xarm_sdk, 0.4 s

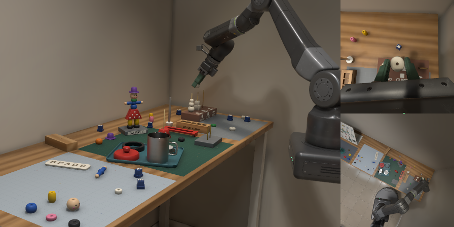R 577 -528 160, 52 -9 -85, -18 -98 0, 33. Base. Camera 311 1356 458, 19 -95 -23, -98 -21 4
arm.set_servo_cartesian([577.3, -527.6, 159.7, -179.9, -32.2, -10.4])
arm.set_gripper_position(254)
base.move(0.0, 0.0, 0.0)

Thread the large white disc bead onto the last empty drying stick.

arm.set_servo_cartesian([520.4, -583.6, 152.4, -180.3, -32.0, -18.0])
arm.set_gripper_position(234)
